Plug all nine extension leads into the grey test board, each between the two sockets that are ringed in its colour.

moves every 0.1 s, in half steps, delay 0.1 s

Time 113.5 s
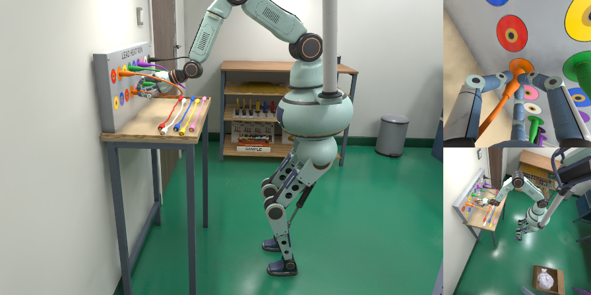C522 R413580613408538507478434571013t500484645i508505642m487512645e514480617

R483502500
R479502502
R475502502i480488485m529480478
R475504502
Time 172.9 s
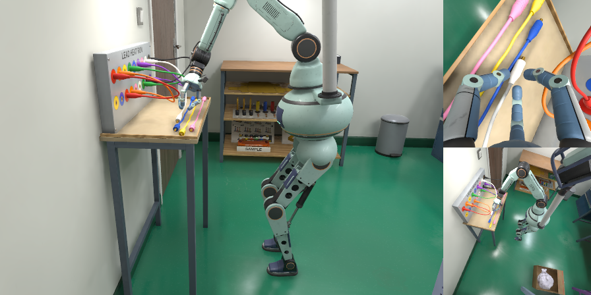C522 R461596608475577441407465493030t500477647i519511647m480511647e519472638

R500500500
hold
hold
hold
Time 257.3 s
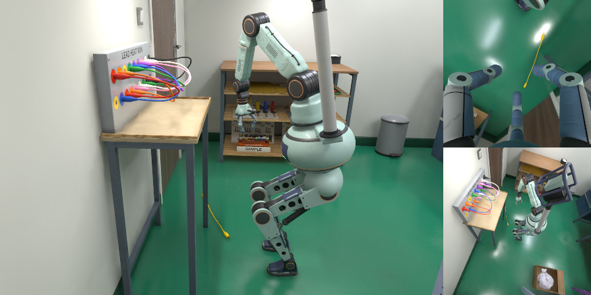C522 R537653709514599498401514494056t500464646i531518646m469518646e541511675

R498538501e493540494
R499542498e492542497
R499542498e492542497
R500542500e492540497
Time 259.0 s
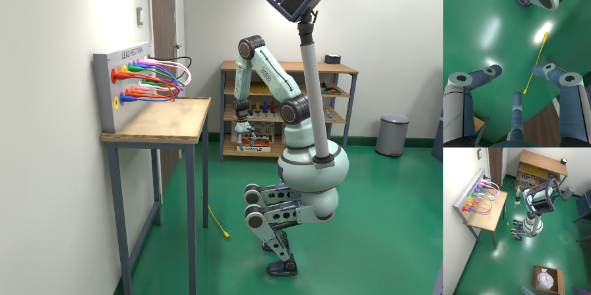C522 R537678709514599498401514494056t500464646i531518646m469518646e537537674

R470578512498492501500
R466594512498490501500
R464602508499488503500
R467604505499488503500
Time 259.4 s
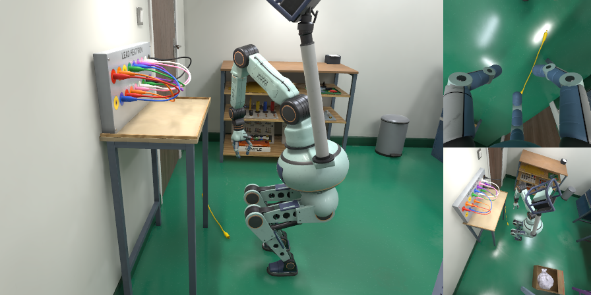C522 R531694712513599497401513488056t500464646i531518646m469518646e530550682

R468604500499490503500
R470602495500490504500
R471604492500490504500
R472604490502490504500
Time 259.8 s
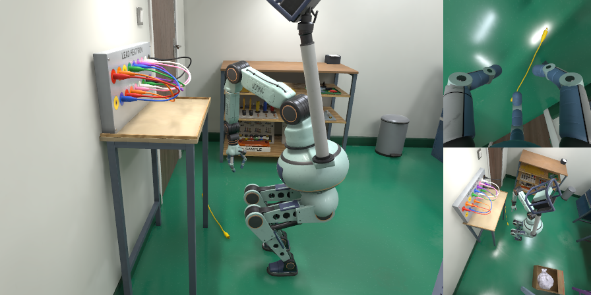C522 R524717712512599497403511480056t500464646i531518646m469518646e522571688

R471604486502492504500
R471606482500492504500
R472604479500492506500
R473604476502490506500
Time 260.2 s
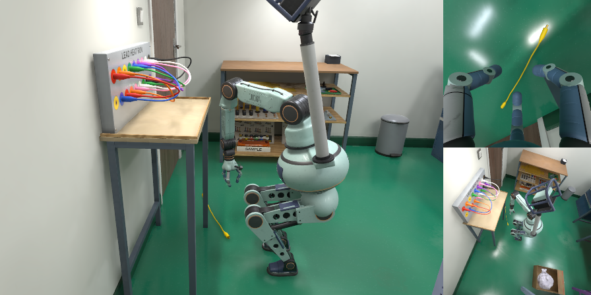C522 R518740709510599497404509474056t500464646i531518646m469518646e516593688

R473602472502492506500
R476600467500492506500
R480598461500492506500
R482596456502494506500
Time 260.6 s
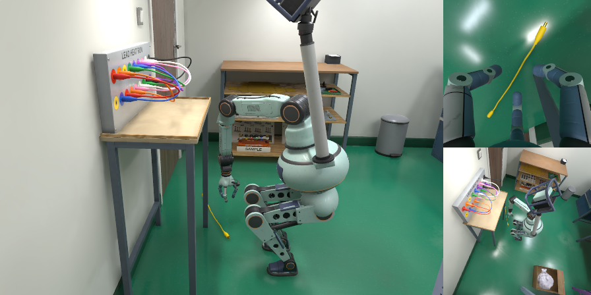C522 R513763702507600498406506467056t500464646i531518646m469518646e514615684

R484596450502494506500
R487594447500492506500
R490590444500494506500
R495586439502494506500
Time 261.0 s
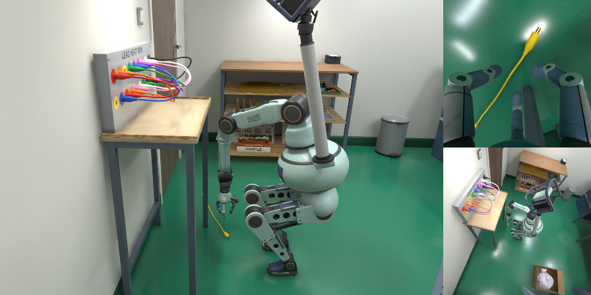C522 R510784691503600499407503462056t500464646i531518646m469518646e514635676

R497566450502494506500
R497544467
R497524482
R498510494
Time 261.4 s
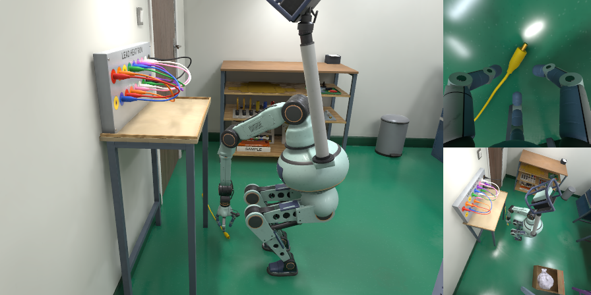C522 R510798680500600501409501459056t500464646i531518646m469518646e517649666

R498502501
hold
R500504500
R500522500498498501500t500504500i495497499m506497499
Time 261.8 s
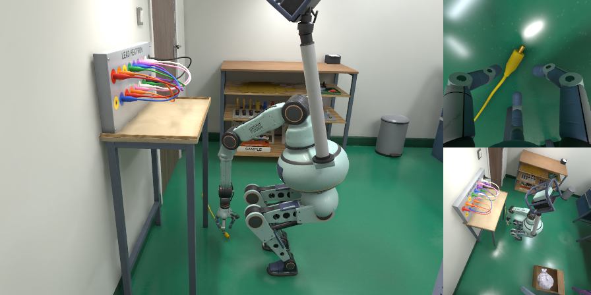C522 R509799680500600501409500459056t500464646i531518646m469518646e517651666

R501542502498496501500t500502500i498499500m502499500
R501542502500496500500t500505499i493496498m507496498
R501532502t500500501i500500501m499500500
R498526501
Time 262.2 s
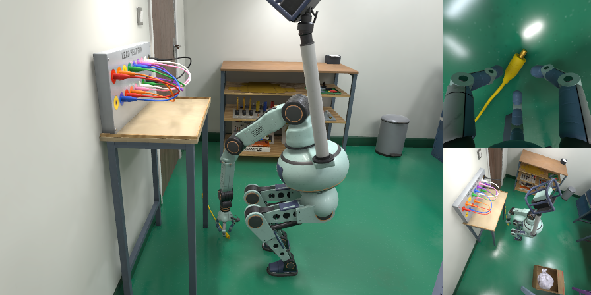C522 R510806680500600500410500457049t500467646i528516646m472516646e523658664

R498522501t500498501
R498518501
R500516500i501500500
R500510500
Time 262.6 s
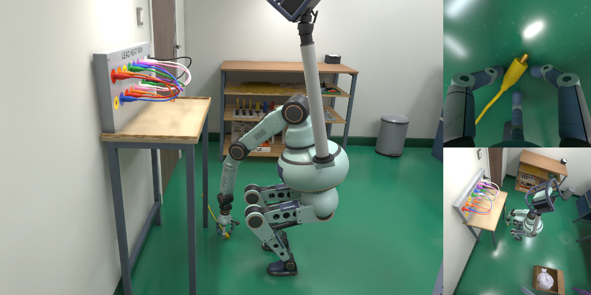C522 R510811680500600500410500457050t500466647i528516647m471516646e528665662

R500510500t500501500
Rm499500501
Ri501501501
Rt500506500i496498501m504498501
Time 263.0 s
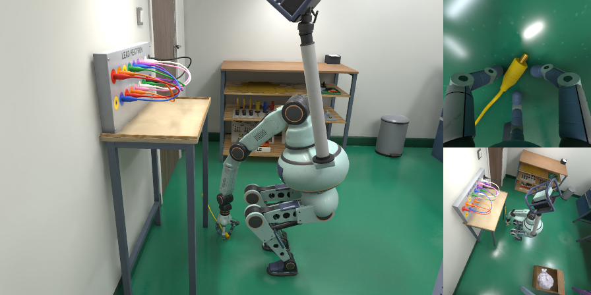C522 R510811680501600500410500457051t500466646i529516646m471516646e528665662

Rt500505499i495498499m504498499
R500508500t500515495i482490493m518490493
Rt500525490i469484485m529484485
R502504499t500526489i469483482m529483483
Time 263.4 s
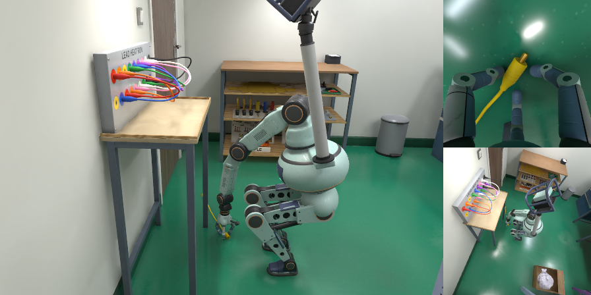C522 R510811680500600500410500457041t500470646i525513645m476513645e528665662

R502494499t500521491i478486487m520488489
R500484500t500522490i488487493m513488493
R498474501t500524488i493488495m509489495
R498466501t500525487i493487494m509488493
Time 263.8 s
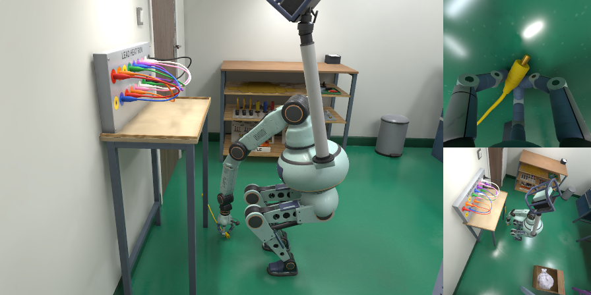C522 R510810680500600500410500457012t500477644i506508639m494507639e527664663

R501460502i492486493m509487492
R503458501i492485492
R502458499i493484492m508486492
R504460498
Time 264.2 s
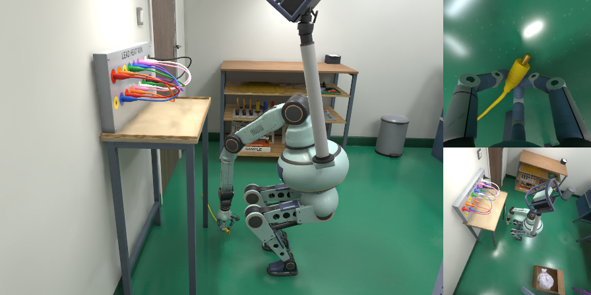C522 R510802680500600500410500457012t500477645i506508640m494507640e520654666

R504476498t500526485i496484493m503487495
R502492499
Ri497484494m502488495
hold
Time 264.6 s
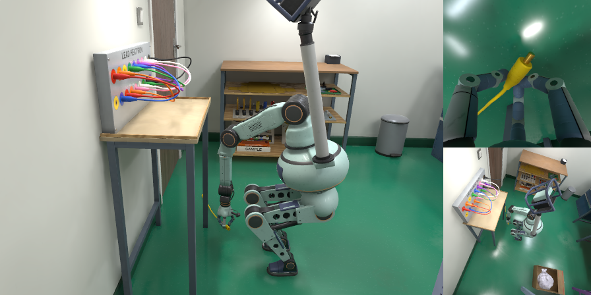C522 R510797680500600500410500457009t500477645i505507639m496505639e516648667

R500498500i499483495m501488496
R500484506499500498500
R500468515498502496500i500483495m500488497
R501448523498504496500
